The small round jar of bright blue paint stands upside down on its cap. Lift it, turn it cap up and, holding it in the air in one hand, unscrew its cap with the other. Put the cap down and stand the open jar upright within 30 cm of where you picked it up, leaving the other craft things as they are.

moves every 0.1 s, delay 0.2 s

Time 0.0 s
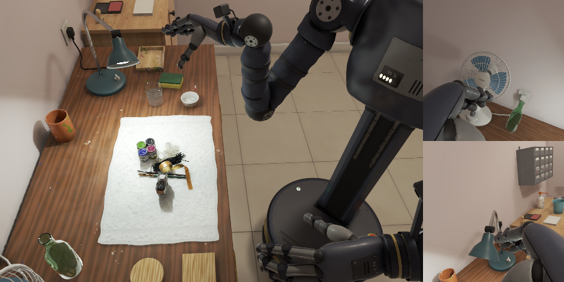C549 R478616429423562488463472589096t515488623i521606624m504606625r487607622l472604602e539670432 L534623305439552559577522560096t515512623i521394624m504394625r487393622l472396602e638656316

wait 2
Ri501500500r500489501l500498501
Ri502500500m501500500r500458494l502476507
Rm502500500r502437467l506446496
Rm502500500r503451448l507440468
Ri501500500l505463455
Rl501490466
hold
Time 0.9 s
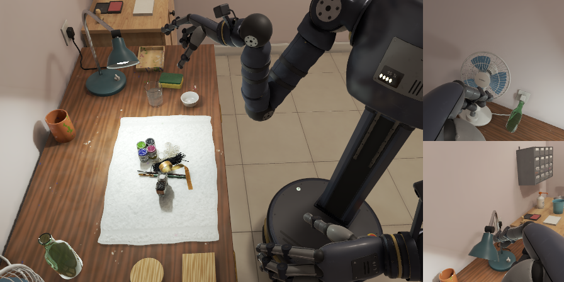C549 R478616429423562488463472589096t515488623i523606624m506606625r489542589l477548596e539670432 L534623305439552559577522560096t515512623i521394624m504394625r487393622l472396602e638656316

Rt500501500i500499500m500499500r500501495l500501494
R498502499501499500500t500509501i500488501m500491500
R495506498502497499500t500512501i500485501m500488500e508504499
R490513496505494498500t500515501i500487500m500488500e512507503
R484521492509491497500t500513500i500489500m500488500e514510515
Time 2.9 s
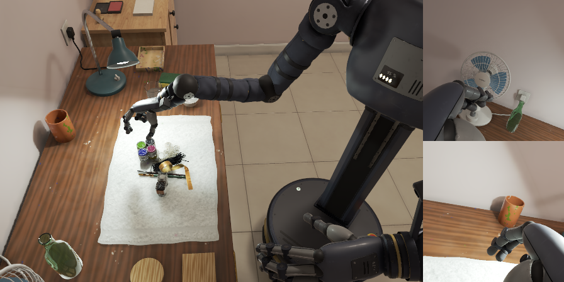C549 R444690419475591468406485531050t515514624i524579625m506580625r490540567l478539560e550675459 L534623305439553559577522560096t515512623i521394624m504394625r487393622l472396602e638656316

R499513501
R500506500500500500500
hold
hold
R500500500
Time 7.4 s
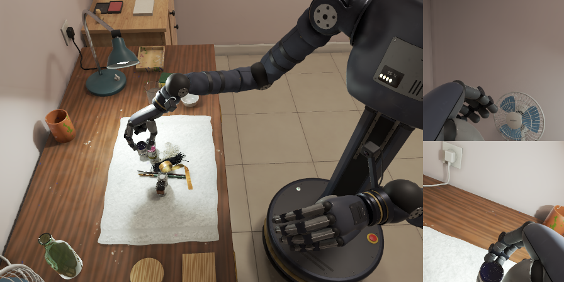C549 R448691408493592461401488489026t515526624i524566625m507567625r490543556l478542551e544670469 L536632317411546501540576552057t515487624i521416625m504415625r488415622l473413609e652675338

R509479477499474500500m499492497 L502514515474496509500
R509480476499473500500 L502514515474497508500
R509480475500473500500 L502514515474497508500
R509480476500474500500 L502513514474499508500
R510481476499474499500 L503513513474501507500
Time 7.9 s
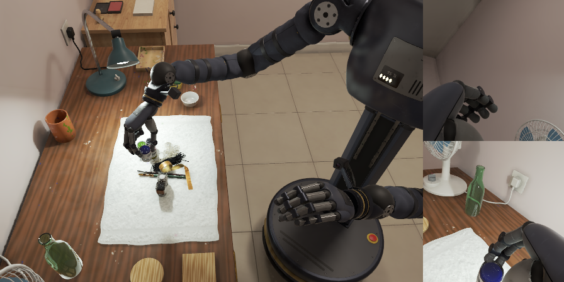C549 R454680395514592463419489443025t516526624i524566625m506567625r490543556l478542551e531660473 L537639325407524474522597511060t515490624i521416625m504416625r488415622l473413609e658681357

R511481477499474499500 L503513512474503507500
R513482477500475500500t501514496i499493498m500494498 L502513512474505506500
R517484479500475500500t501516496i499492498m500493498 L502512511474506505500
R522486482499474500500t501514496i499493498m500494498 L503512511474507504500
R527489484499474500500t501512497i499494499 L503512511474508503500
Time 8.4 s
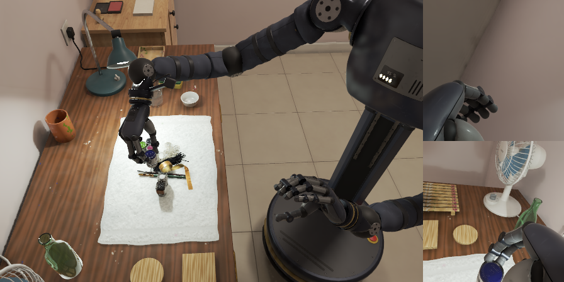C549 R462670383530592474455489411025t516526624i524566625m506567625r490543556l478542551e519652463 L538645333404497472508592461060t515490624i521416625m504416625r488415622l473413609e661681358

R531491486500474500500t501514497i499493499 L502511510474509503500
R533492487500474500500t501512497 L502511510474510503500
R533492487500475499500t501514496 L502511509475511502500
R534493487500475499500t502516496i499492498m500493498 L502510509476513500500
R534493487500474500500t502517496 L502509510476514499500
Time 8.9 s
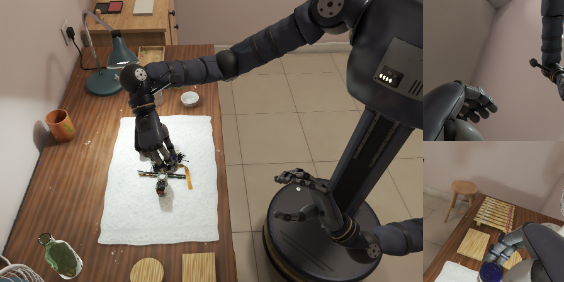C549 R478665376539592491504489401026t515526624i524566626m506567625r490543556l478542551e513648452 L540651340402482494493561421060t515490624i521416625m504416625r488415622l473413609e661677342

R534493487500474500500e495492480 L502509510477515498500
R534492487500474499500m500492497e493487484 L502509509478515498500
R535492487500474499500e492486485 L501508509479515498500
R535493487500475500500e493486483 L501507509480513498500
R534493488500476500500e494486482 L501506506484511498500
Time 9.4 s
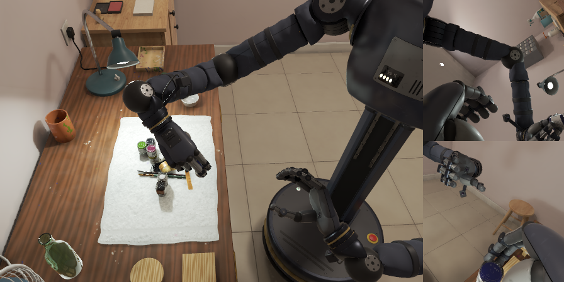C549 R497661369539592511551489415025t515527624i524566626m507567625r490543556l478542551e511644442 L541657347405488528470522407060t515490624i521416625m504416625r488415622l473413609e657668325

R532493489500477499500e495485481 L501504505488509498500
R527494490500480499500e496487482 L500502504492506499500
R522495492500485500500e497489485 L500501503495503499500
R515497495500490500500t502514496m499493498e498492491
R509498498500494499500t502511497i499494498m499495498e498494495
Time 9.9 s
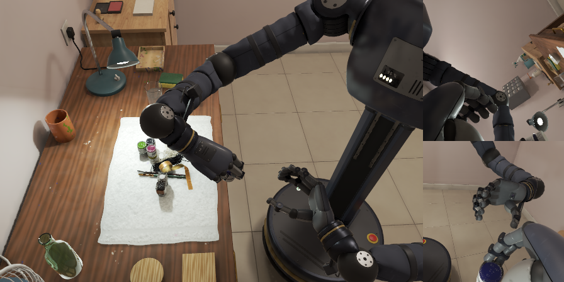C549 R514658364530592526582489444025t515527624i524566626m507567625r490543556l478542551e508636432 L541660350411499545455501411060t515490624i521416625m504416625r488415622l473413609e650660316

R504499499500497499500
L500500500
Rt501512497m500495499
hold
L500500501
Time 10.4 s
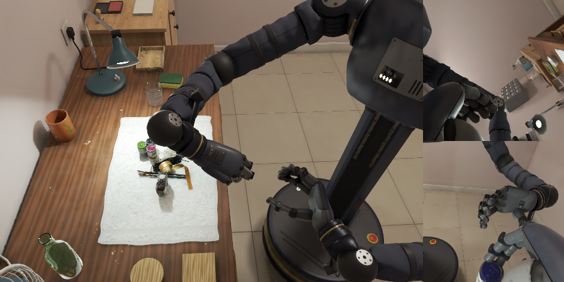C549 R517657363529591529586488451026t516526624i524566625m506567625r490543556l478542551e507633429 L541660350411500545455500411060t515490624i521416625m504416625r488415622l473413609e650659315

L497500502
L492500505
L484500509500501501500
L477501512
L474500513
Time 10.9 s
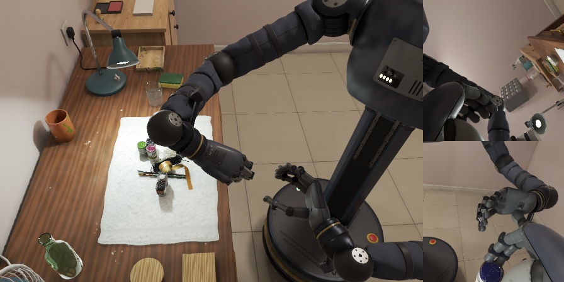C549 R517657363529591529586488451026t516526624i524566625m506567626r490543556l478542551e507633429 L539660352411500545455501411060t515490624i521416625m504416625r488415622l473413609e648660316

L474500514501500500500
L476500514
L478499512t500495500i500504500m500504500r500504500l500503500
L482499509i500505500m500505500r500505500l500504500
L486500507t500495500i500505500m500505500r500505500l500504500
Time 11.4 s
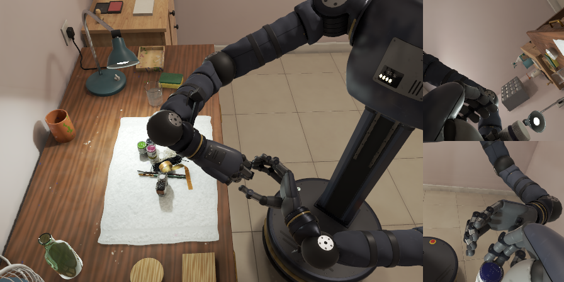C549 R517657363529591529586488451026t516526624i524566625m506567626r490543556l478542551e507633429 L525660359411499546454501411059t515490624i521416625m504416625r488415622l473413610e634659321

L491500505i500501500m500501500r500503500l500504500
L495500503t500493500i500503500m500501500r500502500
Lt500499500i500502500
Lt500494500i500505500m500503500
Lt499498500i500504500m500504500r500504500l500502500
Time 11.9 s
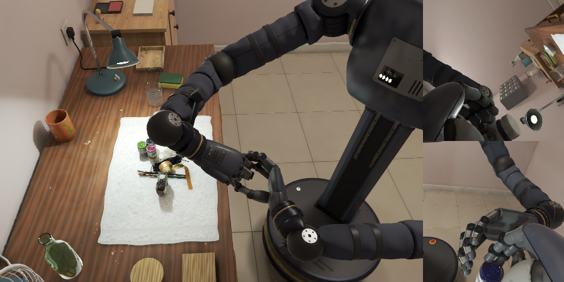C549 R517657363529591529586488451026t516526624i524566625m506567626r490543556l478542551e507633429 L519660362411499546454501411046t515482624i521422625m504421625r488421622l473420610e627657324

Lt500496500i500505500m500505500r500505500l500503500
Lt500497500i500505500m500505500r500505500l500503500
Lt500496500i500505500m500505500r500505500l500503500
Lt500496500i500505500m500505500r500505500l500503500
Lt500501500i500505500m500505500r500505500l500503500
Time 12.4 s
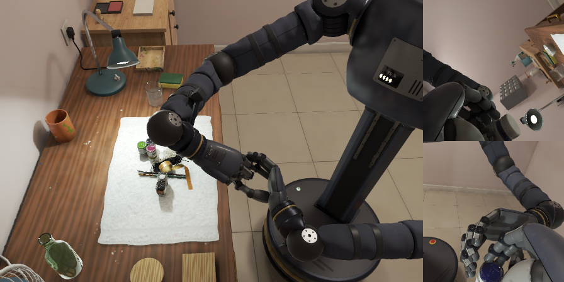C549 R517657363529591529586488451026t516526624i524566625m506567626r490543556l478542551e507633429 L519660362411499546454501411035t515478624i521429625m504427625r488427622l473423610e627657324

Li500503500m500505500r500505500l500503500
Li500500499m500505500r500505500l500504500
Lt500496499i500503499m500500499r500506500l500508500
Lt501489498i500505499m500500499l500509500
Lt501485497i500508499m500502499
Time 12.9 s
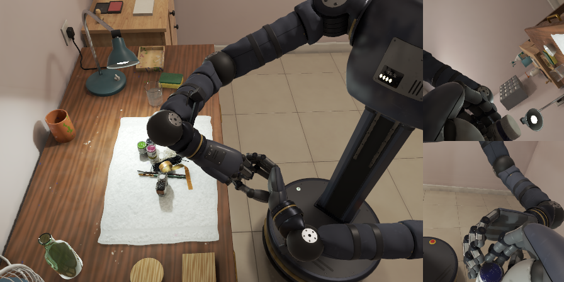C549 R517657363529591529586488451026t515526624i524566625m506567626r490543556l478542551e507633429 L519660362411499546454501411031t515479624i521432625m504433626r488435622l473429610e627657324

Lt501485497i500508498m500504499
Li499509498
Li499510498m500505499r500501500
hold
Rt500512497m500495498
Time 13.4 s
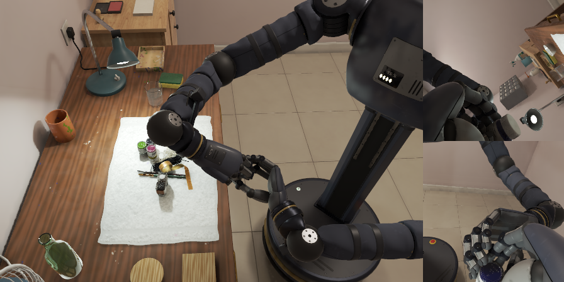C549 R517657363529591529586488451026t515526624i524566625m506567626r490543556l478542551e507633429 L519660362411499546454501411028t515476624i521433626m504433625r488438622l472436610e627657324

hold
Lt501489498i500507498m500503499
Lt500496499i500502499m500501499
Lt500501500i500499500m500499500r500499500l500499500
Lt500502500i500498500m500498500r500497500l500497500
Lt500503500i500497500m500497500r500496500l500496500
Lt500504500i500496500m500496500r500495500l500496500
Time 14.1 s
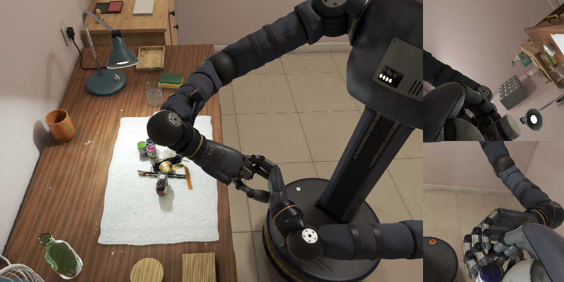C549 R517657363529591529586488451026t515526624i524566625m506567625r490543556l478542551e507633429 L519660362411499546454501411030t515477624i521432626m504432625r488439622l472436610e628657324

Lr500497500l500497500
Lt501500500i500497500m500498500r500492500l500492500
Lt500498500
hold
L499499501t500495500i500506500m500505500r500505500l500504500
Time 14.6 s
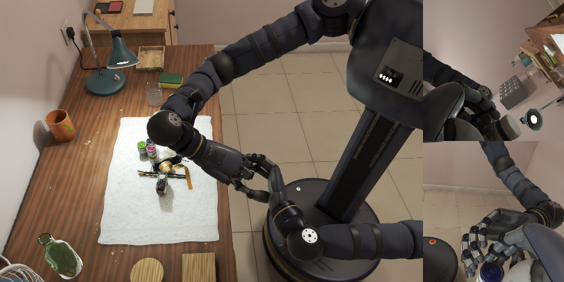C549 R517657363529591529586488451026t514526624i524566625m506567625r490543556l478542551e507633429 L519660362411499546454501411039t515481624i521428626m504428625r488432622l472429610e627657324

Lt500494500r500505500l500504500
Lt500498500i500507500m500505500r500505500l500504500
Lt500501500i500507500m500505500r500505500l500505500
Lt500498499i500503499m500501499r500506500l500507500
Lt500491498i500503498m500501499l500506499
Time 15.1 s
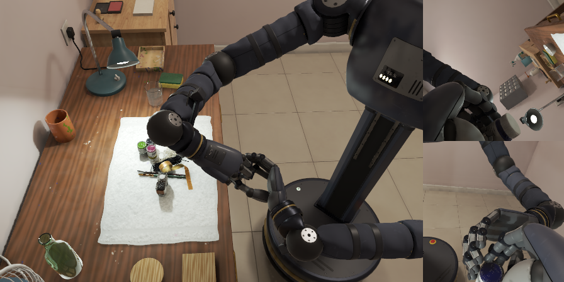C549 R517657363529591529586488451026t515526624i524566625m506567625r490543556l478542551e507633429 L519660362411499546454501411030t515477625i521432626m504432626r488433622l472429610e627657324

Rt502512497m500494498 Lt501484497i500505498m500501499
Lt501483496i500507498m500503499
Lt501485497i500508498m500504499
hold
Li499509498
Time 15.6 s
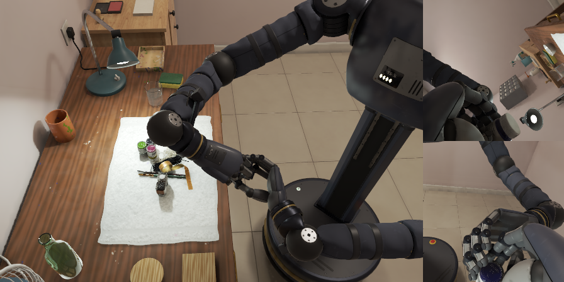C549 R517657363529591529586488451026t515526624i524566625m506567625r490543556l478542551e507633429 L519660362411499546454501411028t515476624i521433625m504432625r488438622l472437609e627657324

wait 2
Lt501493499i500504499m500502500
Lt500499500i501500500m500499500
Lt500501500i500498500m500498500r500498500l500498500
Lt500502500i500497500m500497500r500497500l500497500
Lt500502500i500497500m500497500r500496500l500497500
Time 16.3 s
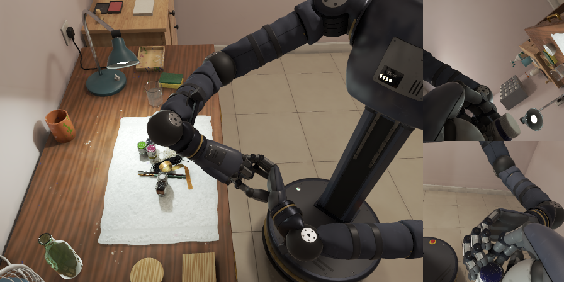C549 R517657363529591529586488451026t515526624i524566625m506567625r490543556l478542551e507633429 L519660362411499546454501411029t515477624i521433626m504432626r488439622l472437609e627657324

Ll500498500
Lr500499500
hold
Li500499500r500498500l500498500
Lt500499500r500493500l500493500
L501500499t500493500i500506500m500505500r500505500l500505500
Lr500505500l500505500
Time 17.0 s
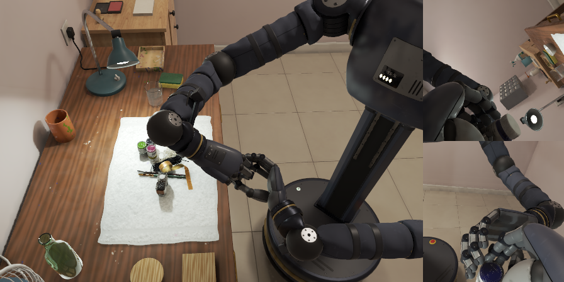C549 R517657363529591529586488451026t515526624i524566625m506567625r490543556l478542551e507633429 L519660362411499546454501411036t515479625i521429626m504428625r488434622l472432609e627657324

Lt500499500i500507500m500506500r500506500
Lt500496499i500503499m500501499r500503500l501502500
Lt501489498i499505498m500502499
Lt501483496i499507498m501502499
Lt501482496i499509498m501504499
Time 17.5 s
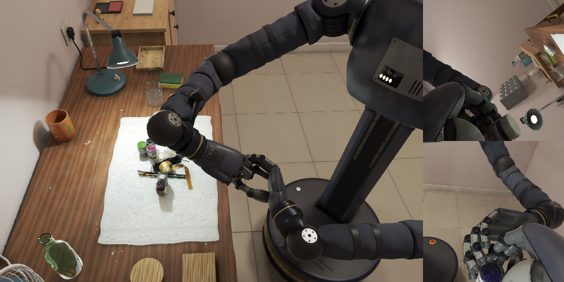C549 R517657363529591529586488451026t515526624i524566625m506567625r490543556l478542551e507633429 L519660362411499546454501411030t515478625i521433626m504433626r488438622l472435609e627657324

hold
Lt501484496
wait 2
Rt501506499i500497499m500497499
Rt499500500i500499500m500499500
Rt500498500i500501500m500501500
Rt500497500i500503500m500503500
